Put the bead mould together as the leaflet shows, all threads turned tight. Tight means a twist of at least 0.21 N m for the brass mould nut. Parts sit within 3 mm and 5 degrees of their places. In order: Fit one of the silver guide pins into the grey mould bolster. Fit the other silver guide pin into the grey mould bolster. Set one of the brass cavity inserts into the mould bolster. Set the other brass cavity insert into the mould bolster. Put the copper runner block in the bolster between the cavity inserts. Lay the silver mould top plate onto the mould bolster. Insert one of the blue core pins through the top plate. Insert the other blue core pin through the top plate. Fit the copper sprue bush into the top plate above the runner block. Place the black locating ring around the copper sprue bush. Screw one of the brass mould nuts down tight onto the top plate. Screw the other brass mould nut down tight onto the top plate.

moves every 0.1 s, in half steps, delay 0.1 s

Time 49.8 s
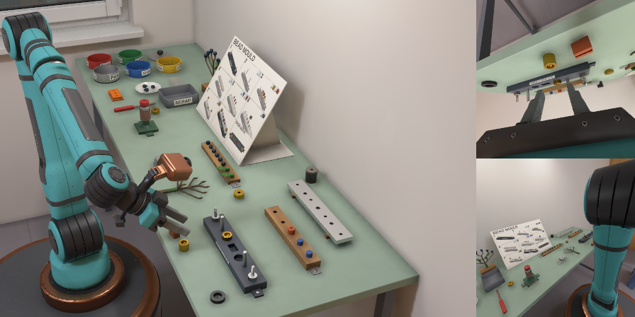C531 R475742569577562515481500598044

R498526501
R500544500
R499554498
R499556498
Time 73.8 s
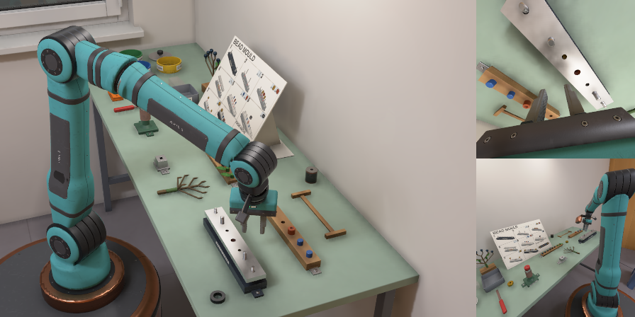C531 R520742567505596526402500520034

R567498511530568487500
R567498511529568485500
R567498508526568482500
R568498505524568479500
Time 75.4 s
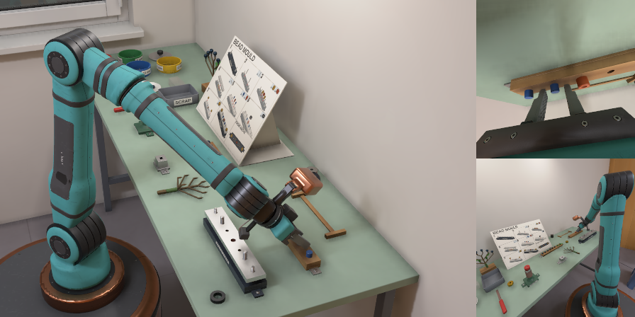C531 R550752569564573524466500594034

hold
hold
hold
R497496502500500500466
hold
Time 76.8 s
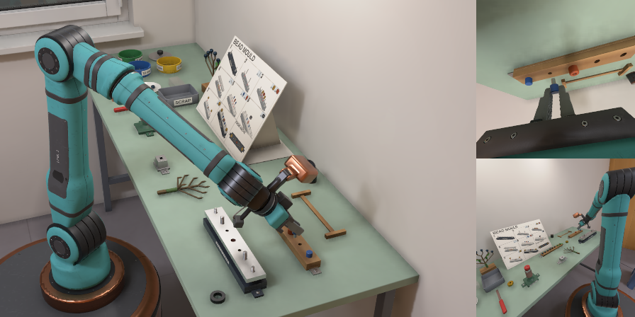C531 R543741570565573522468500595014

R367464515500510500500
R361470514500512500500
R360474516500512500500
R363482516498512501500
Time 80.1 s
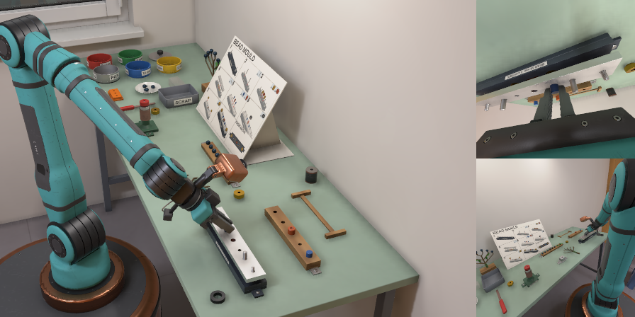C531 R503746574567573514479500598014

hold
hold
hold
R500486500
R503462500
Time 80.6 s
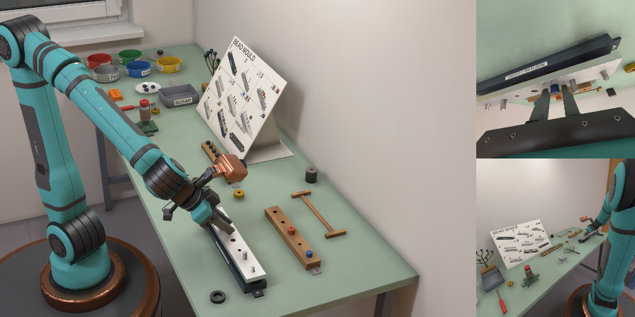C531 R503746574567573514479500598024

R522446493502502499500
R556444481502506499500
R594460467502510499500
R623482460500512500500
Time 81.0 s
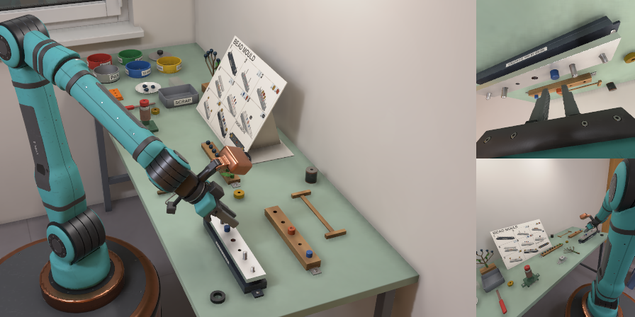C531 R509739572567573513481500598024

R638498453499514498510
R643508452500514497500
R645514452500514497500
R645518452500514497500
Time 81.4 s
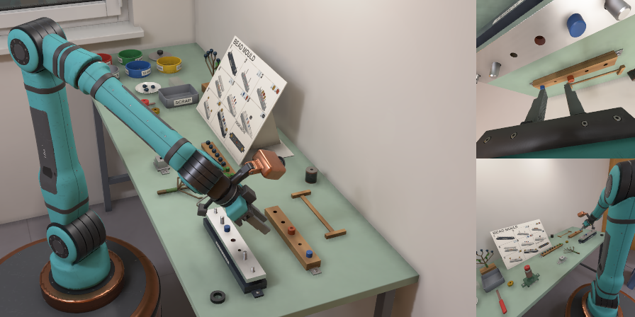C531 R531739565568573508488500599034

R637524454499514498500
R622534461499512498500
R595546469499510498500
R561558480
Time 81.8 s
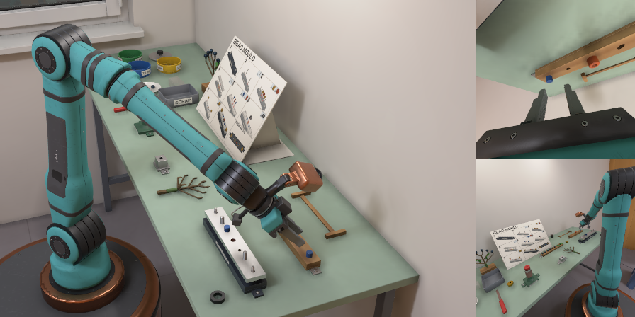C531 R550744558568573504495500600034

R533556490
R512540496
hold
hold
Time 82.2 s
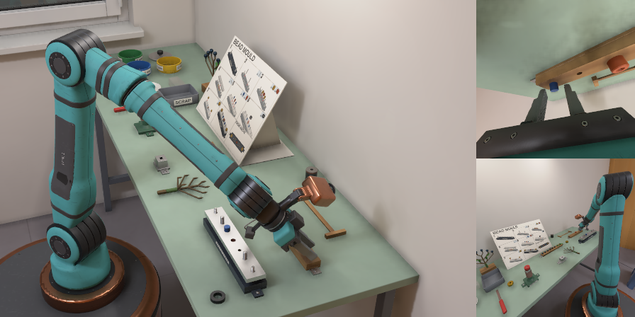C531 R555752557569573503496500600034

hold
hold
hold
R496496501500500500466
hold
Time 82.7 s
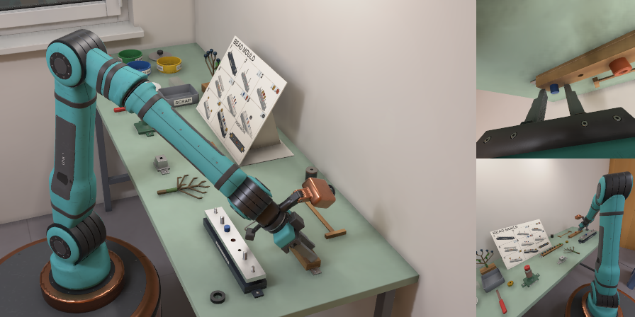C531 R555752557569573503496500600024

hold
R498498501
R498486501
R498460501
R483436501
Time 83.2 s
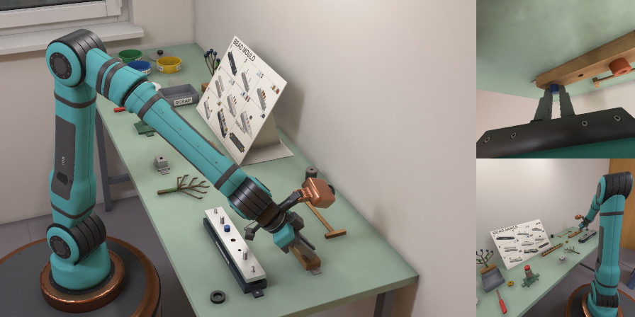C531 R555752557569573503496500600014

R453420499500502500500
R416422497500504500500
R381436494499508498500
R360450493499508498500
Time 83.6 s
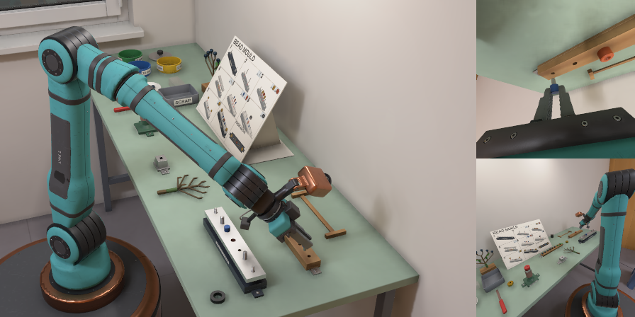C531 R548741556569573502497500600014

R349462491500510500500
R349472491500508500500
R354486492500508500500
R374506495
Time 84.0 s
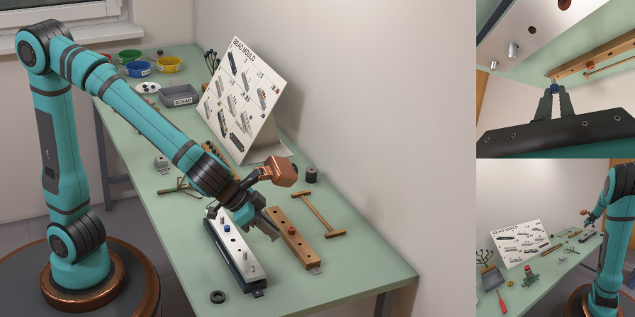C531 R526735555570572499502500600014

R408530496498506501500
R443540499
R472534499
hold
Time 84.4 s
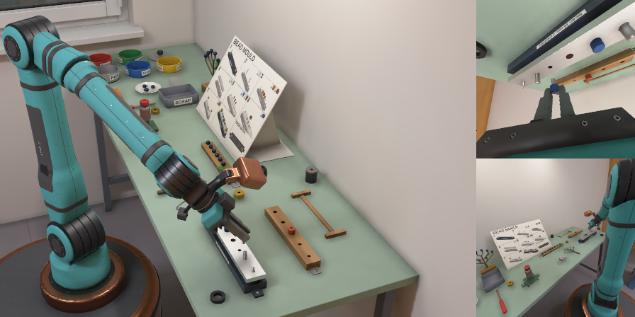C531 R512739554569572497505500600014

hold
hold
hold
hold
R498500501
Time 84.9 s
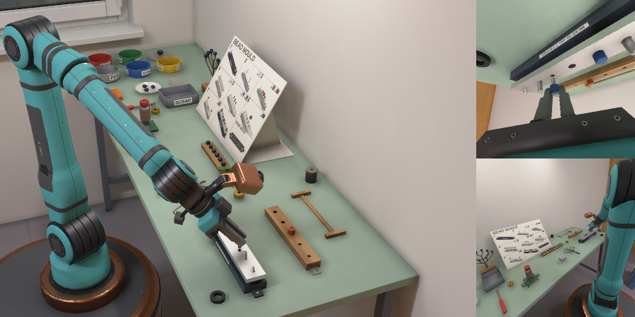C531 R511741554569572496505500600014

R498502501501500502500
R498508501
R498510501
R498512501
R497512502
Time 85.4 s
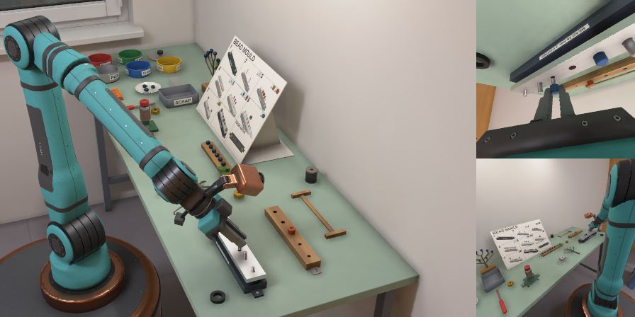C531 R511742554569573497505500600014

R497514500
R497514500
R497514500
R498512501
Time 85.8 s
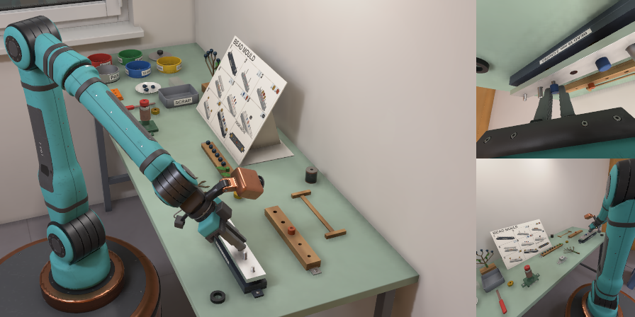C531 R511745554569573497505500600014

hold
R498504501
hold
hold
R498498501
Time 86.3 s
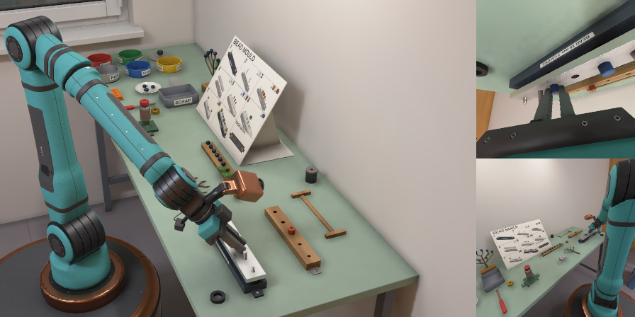C531 R511746554569573497505500600014

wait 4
R498498501500500500510
hold
hold
hold
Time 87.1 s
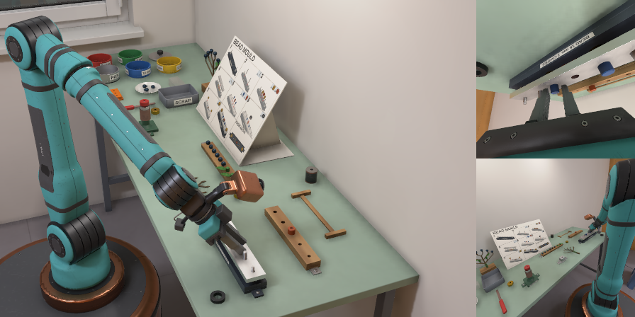C531 R511746554568573497505500600024

R498486501
R498464501
R507446509501506502500
R527438525501518504500
R546446540502530509500
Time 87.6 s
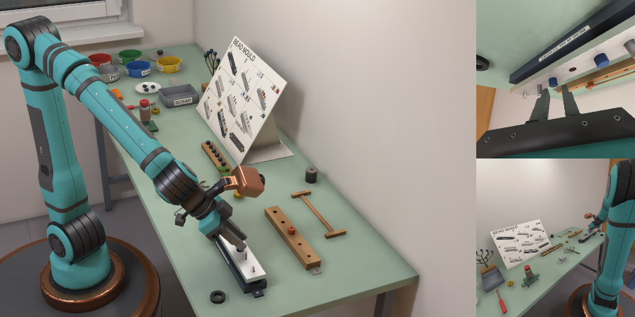C531 R512740555568573495507499600024

R559464550501538512500
R567478554500542510514
R567488554501542504500
R570490554499542498500
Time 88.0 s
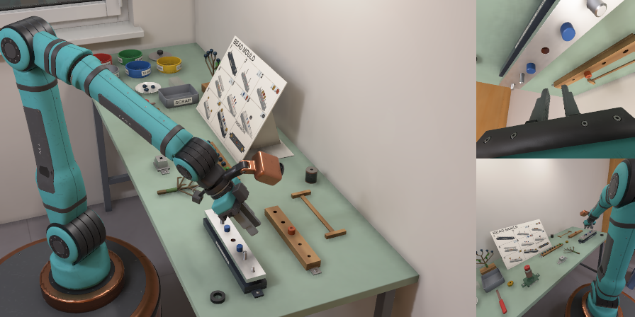C531 R522736563561578483527500596038

R566490552497542492500
R565490551496540488500
R563490548492538483500
R559492543490534480500
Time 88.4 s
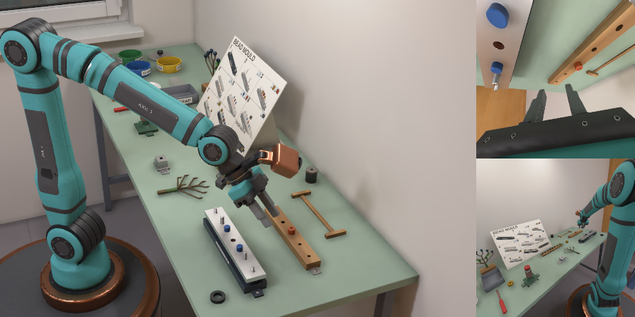C531 R532736570558575468547500588038

R556498540487532477500
R552512538487530477500
R548530536486528478500
R541550529488522481500
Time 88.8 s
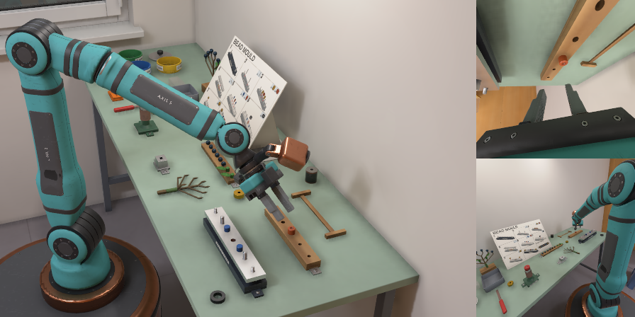C531 R540737576559566454561500579038

R530566522489516486500
R515574513
R508570507
R501550504
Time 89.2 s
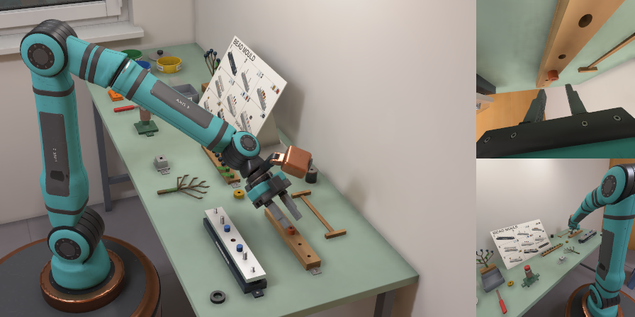C531 R544748578560560447566500575038

R498528501
hold
hold
hold
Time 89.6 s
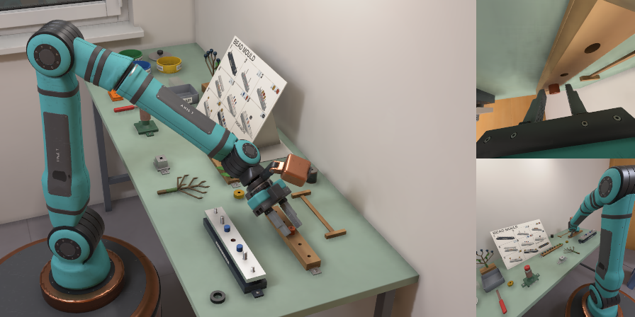C531 R544752579560560447566500575038

hold
R498498501502500499462
hold
hold
hold
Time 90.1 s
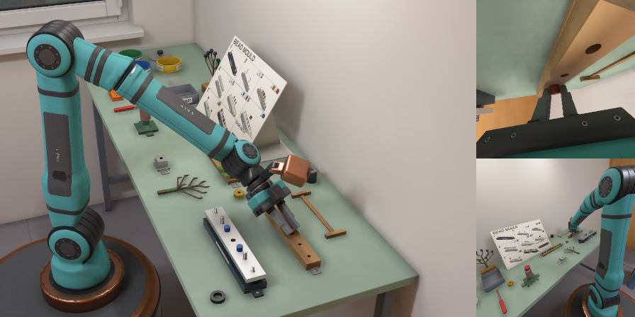C531 R544752579560560447567499575019

R498492501
R497472500
R492448499
R469430489500504500500
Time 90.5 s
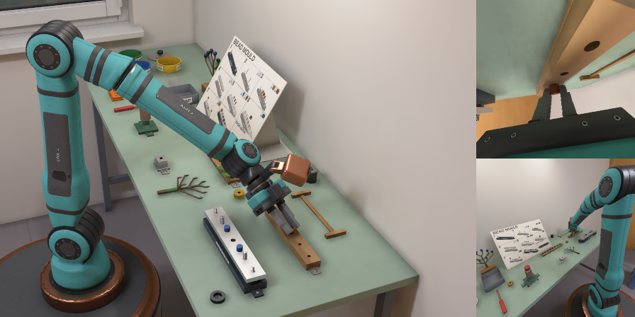C531 R544749578560560447567499575019

R439424477500508500500
R405432463500514500500
R382444453500518500500
R367458447500520500500
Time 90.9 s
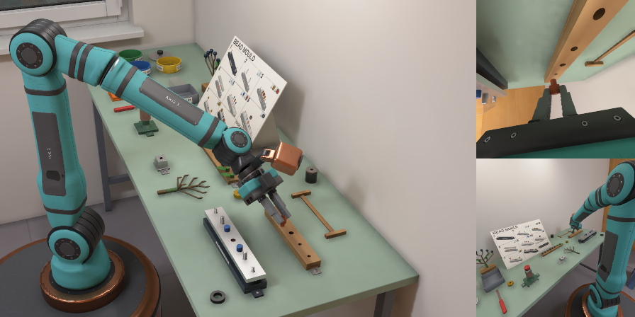C531 R533739574557560444570499571019

R363468445498520501500
R367482447498520501500
R379496452498518501500
R408520463
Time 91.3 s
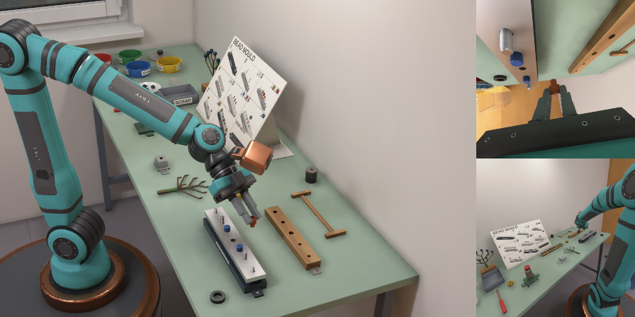C531 R513736566551560439577499564019

R439538477500508500500
R467536487
hold
R493510498500502500500
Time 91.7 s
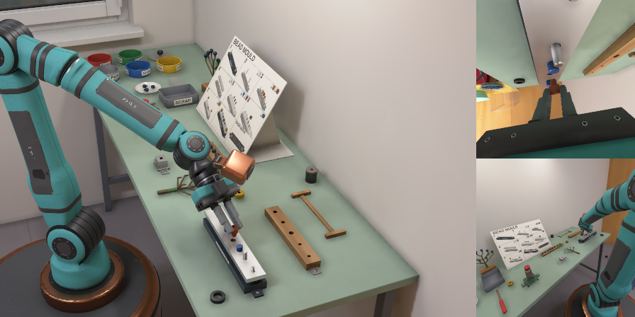C531 R506741563549560437579500561019

hold
hold
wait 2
R498500501
R498502501
